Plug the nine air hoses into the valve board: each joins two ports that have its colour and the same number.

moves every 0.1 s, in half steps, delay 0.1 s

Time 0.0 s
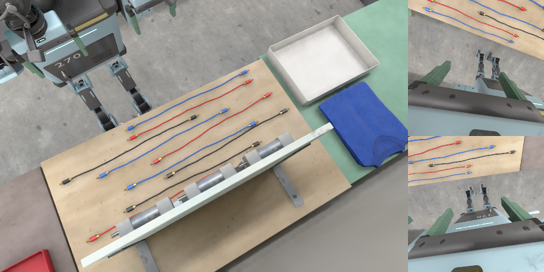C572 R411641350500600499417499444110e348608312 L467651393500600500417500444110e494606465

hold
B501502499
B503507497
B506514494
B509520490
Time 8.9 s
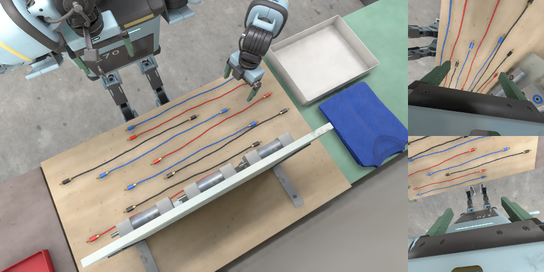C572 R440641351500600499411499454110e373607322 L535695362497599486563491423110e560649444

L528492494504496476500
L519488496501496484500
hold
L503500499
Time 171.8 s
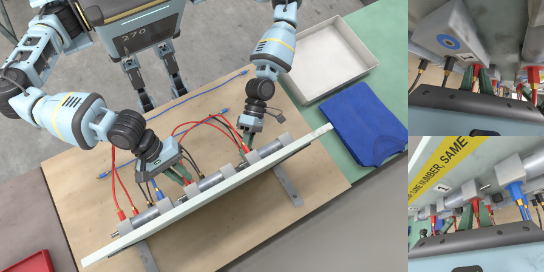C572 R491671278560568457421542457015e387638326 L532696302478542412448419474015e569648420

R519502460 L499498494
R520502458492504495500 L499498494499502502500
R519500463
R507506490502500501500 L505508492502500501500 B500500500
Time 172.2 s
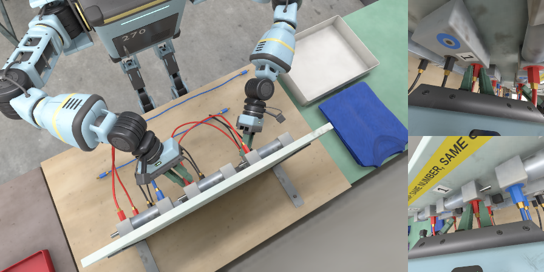C572 R491671278559568457420542456015e387638326 L532696302478542412448419474015e569649420

hold
hold
hold
hold
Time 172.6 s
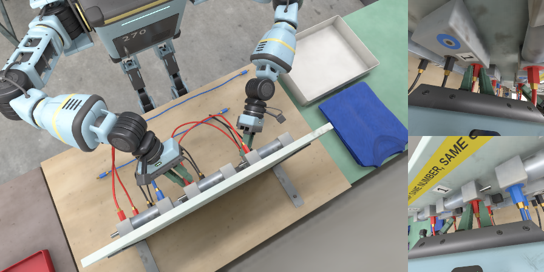C572 R491670278559569458420542457015e387638326 L532696302477542412448418474015e569649420

hold
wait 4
R507508490498500499510 L505508492500498500510
R507508490498500499506 L505508492500498500506
hold
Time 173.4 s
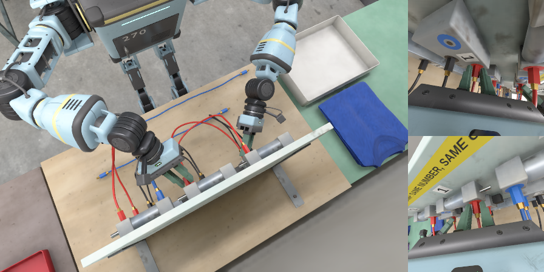C572 R491671277559569458420542456025e387638326 L533697301478542412449418474021e570650420

R502500501 L501500503
R497498508 L498500511
R488494518 L495496526
R477486532 L491494540
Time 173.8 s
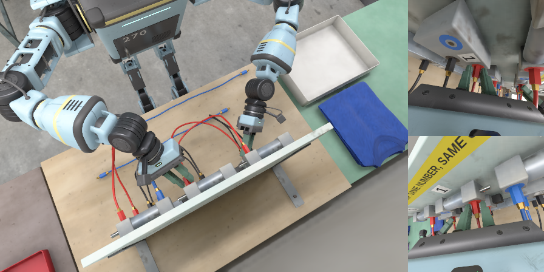C572 R491671279559568458420542456021e385638326 L533696303478542412449418474021e571650422

R471482538 L489492550
R472486539 L490490548
R479490529 L492494538
R485492519502500501500 L494496524
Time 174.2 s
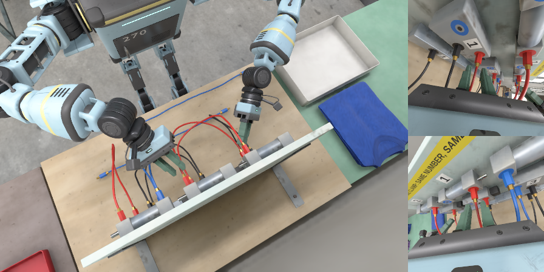C572 R485667286560568457421542456021e377636328 L531694313478542412448418474021e576652430

R492498509 L497500512
hold
R500500500
hold
hold
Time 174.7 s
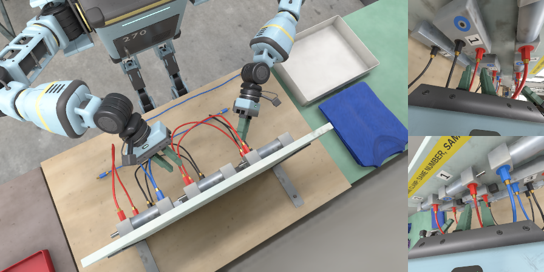C572 R484667288559569458420542457021e376636328 L530694315478542412449418474021e576652432

R498500503 L497500508
R495498508 L498500518
R487494516500504500500 L497502534503498499500
R479490525501506503500 L496504550506496499500e512492534
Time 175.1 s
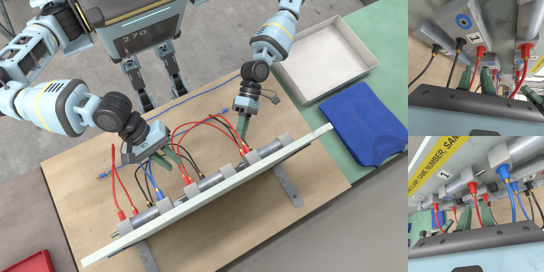C572 R482666289559569457420542457021e375635328 L530694318479543412448419473021e577653435

R464488534501514506500 L495506559508490498500
R449484538501522506500e473468520 L497510560512482496500
R440484542502528508500 L498518558518476495500
R431482544502534511500 L500518555519474496500
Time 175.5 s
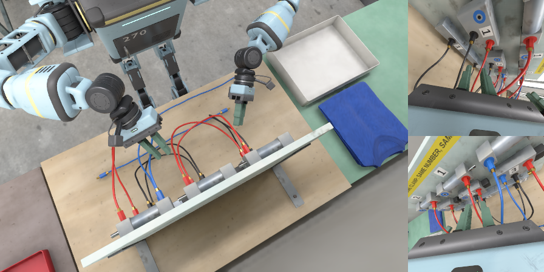C572 R472663297549571450413539470021e369629332 L529696331491551414450423460021e579652441

R427482543504536512500 L502518552520472494500
R427484543504536512500 L502520552520472494500
R428494541504536512500e488488511 L498522551520472494500
R432508539504538512500e494502501 L498522551522470492500
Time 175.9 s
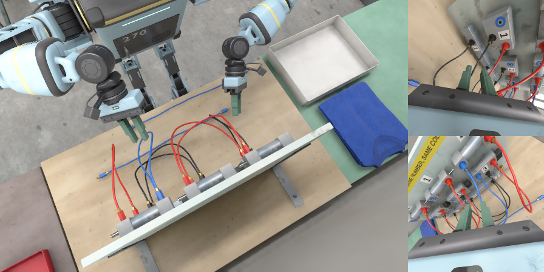C572 R456660307528576441405532496021e364624336 L530700343510563423458432439021e578649439

R435530534504536512500e500514493 L495526549522470492500e481476464
R435550530504536512500e499518490 L493530548523470494500
R436566525504538512500e503512492 L491530544522470492500
R436574525503538514500e505504496 L490532546522470492500
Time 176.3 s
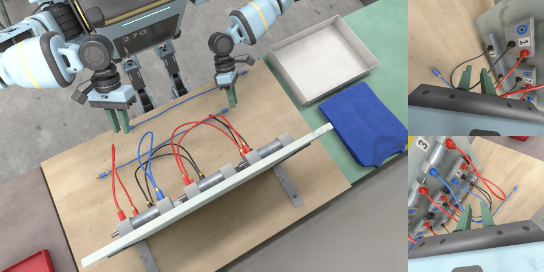C572 R442669313504578438406524523021e364627335 L528707353530573438471446421021e574645430

R438574526503536514500e507502497 L490532546520472494500
R438574526502536511500e509510494 L490532546520470494500
R438574522502536511500e505516489 L489532543522470492500
R440576516503534509500 L486532541522470492500
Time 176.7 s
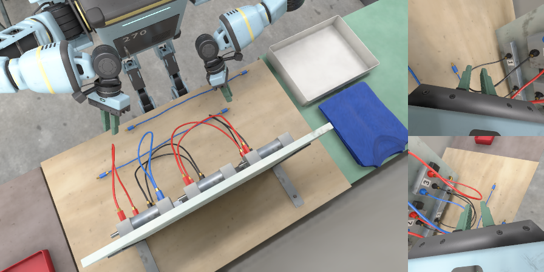C572 R428686319481579441414515548021e365629334 L526714363545579459487460409021e568645419

R441580507503532509500 L483536537520470494500
R442584498503530509500 L480538530520470494500
R443588489502526508500 L478542526523470494500
R445588481502524508500 L474542521523470494500e446508444
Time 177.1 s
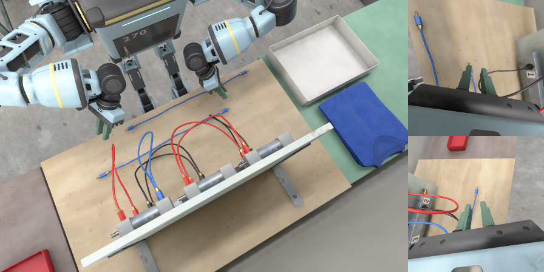C572 R416704319464578449426509566021e364639330 L522722370555581483507475403021e560649407

R445590479502524508500 L473542520520470494500e444504447
R446590480503524507500e489544491 L474540521520470494500e441502452
R445592481503524507500e488550492 L476544523522470492500e447518456
R449586479501522506500e487552494 L476540518519470493500e455530463
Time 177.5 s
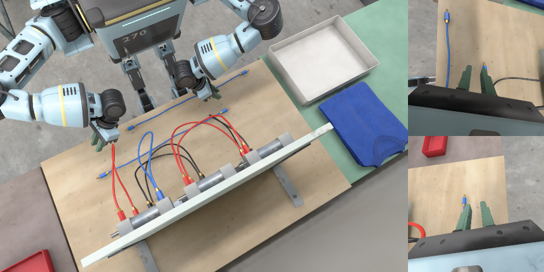C572 R403723314450576458439503579021e362649328 L516731375561579510529490405021e547651396

R459580478501520506500 L481540511519472496500
R476562470500518504500 L491530496517478496500
R504544464501512503500 L506522476511486498500
R529526459501506503500 L521512456506492499500
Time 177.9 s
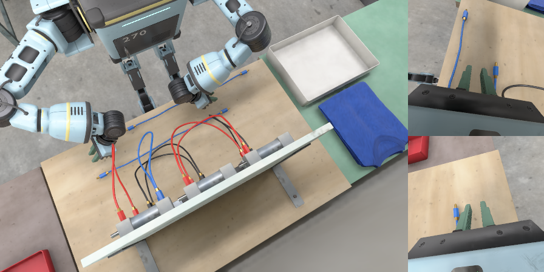C572 R398738308442574466450500587021e364658326 L514738374560574530544500410021e541659391

R544508457 L528504446
R548502459 L529502445
R540498468 L524500456
R526500479 L517500470
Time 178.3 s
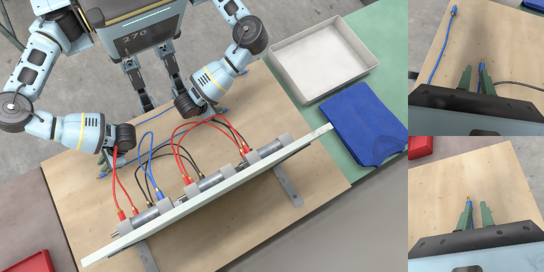C572 R407739300441574467451500587021e374659323 L520739363560574531546501411021e540660391

R515500488 L508500484
hold
hold
hold
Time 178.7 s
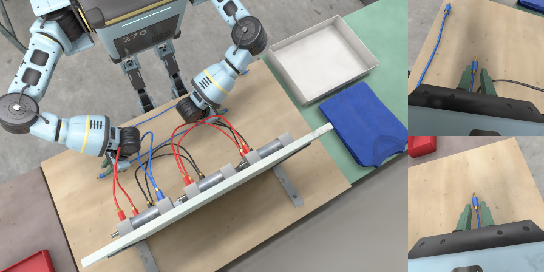C572 R409739298442574467451500587021e376659323 L521739361560574531545501411021e539660390

hold
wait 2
R494504494 L505504503500498500500
R489510491 L510510507
R486518489501498498500 L517518511500496500500
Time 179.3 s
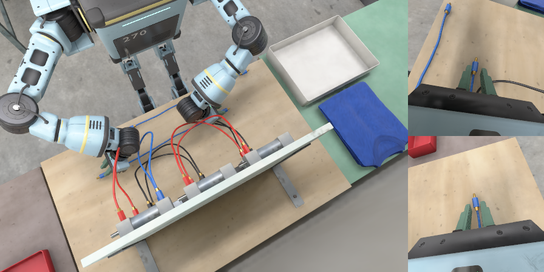C572 R408740297442574467451500587021e375660323 L522740362560574531546500411021e540661391

R483524486 L518526512
R486526489 L515528510
R491526492 L510528507500498500500
R495520497 L505520503
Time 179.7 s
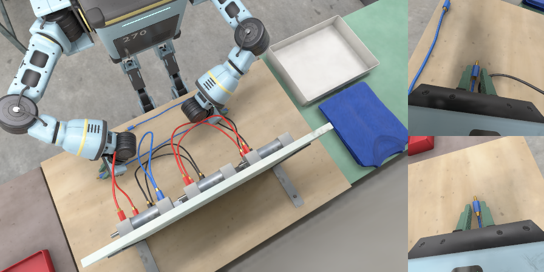C572 R405746295442575466450500587021e373662323 L525746364559574532548500412021e542664392

R497514498 L503514502
R498506499 L500506500
R500504500
hold
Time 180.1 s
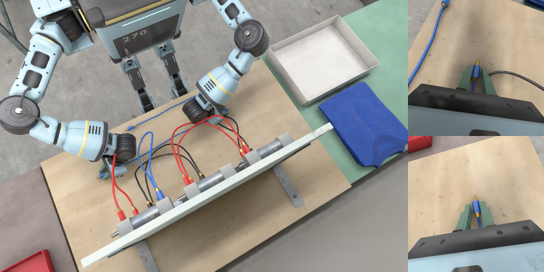C572 R405747295442574466450500586021e373663323 L526747364559574532548500412021e542665392

hold
R500504500500500500479 L500502500499500502479
hold
hold
hold
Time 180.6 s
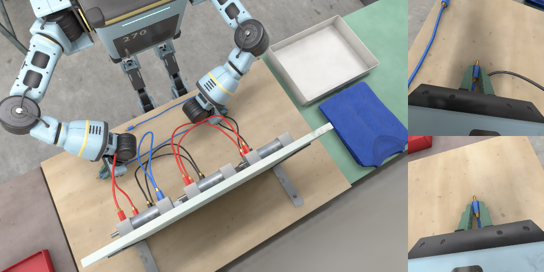C572 R405747295442574466450500587015e374663323 L525747364559574532548500412015e542665392

hold
hold
R503494499 L498492499
R504482500 L497480498
R503466509e493474503 L492464505
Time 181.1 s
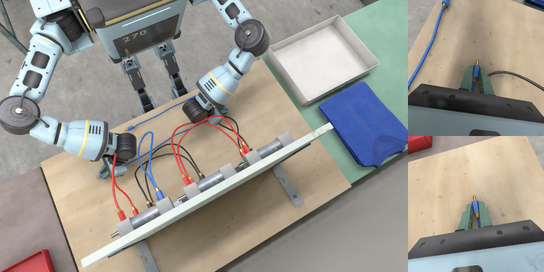C572 R405746295442574466450500586015e373662323 L525745364559574532548500412015e543664392

R504458524 L487458516
R499460542 L484462532
R495470556 L483472548
R494476565502498501500 L485476560501502498500
